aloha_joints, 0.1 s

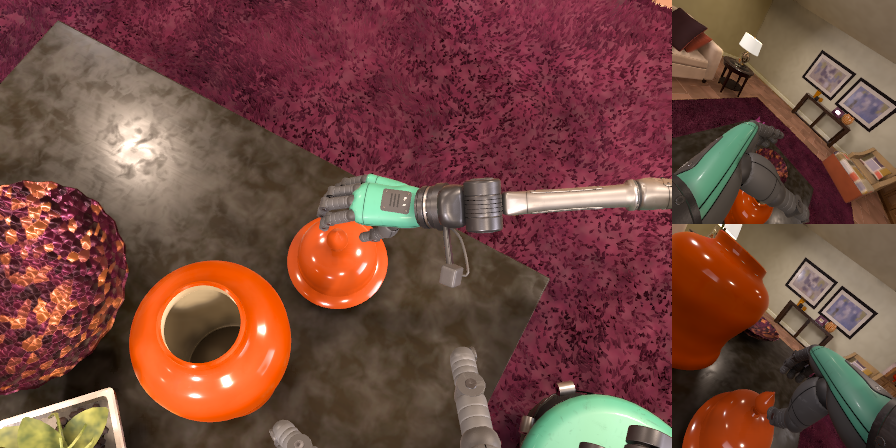R joints 24 46 -23 100 -164 26 -149, 631 -265 632, 44 8 -89, 88 16 45, 52, tips 15 14 124, 21 81 125, 4 80 125, -12 81 122, -27 83 109. L joints 120 42 -52 131 51 -99 145, 498 51 1191, 66 -69 -30, -72 -69 1, 96, tips 15 12 123, 21 -106 124, 4 -106 125, -13 -107 122, -28 -104 102. Torso joints 106. Camera 497 122 1632, 14 -36 -92, -94 -35 0
[2.093, 0.739, -0.901, 2.287, 0.896, -1.733, 2.526, 1.00, 0.015, 0.012, 0.123, 0.021, -0.106, 0.124, 0.004, -0.106, 0.125, -0.013, -0.107, 0.122, -0.028, -0.104, 0.102, 0.418, 0.795, -0.398, 1.748, -2.859, 0.445, -2.602, 0.54, 0.015, 0.014, 0.124, 0.021, 0.081, 0.125, 0.004, 0.080, 0.125, -0.012, 0.081, 0.122, -0.027, 0.083, 0.109, 0.106]

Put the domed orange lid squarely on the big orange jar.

[2.093, 0.740, -0.901, 2.287, 0.896, -1.733, 2.526, 1.00, 0.015, 0.012, 0.123, 0.021, -0.106, 0.124, 0.004, -0.106, 0.125, -0.013, -0.107, 0.122, -0.028, -0.104, 0.102, 0.431, 0.701, -0.401, 1.628, -2.864, 0.377, -2.686, 0.54, 0.015, 0.013, 0.124, 0.021, 0.080, 0.125, 0.004, 0.081, 0.125, -0.012, 0.081, 0.122, -0.027, 0.083, 0.109, 0.106]
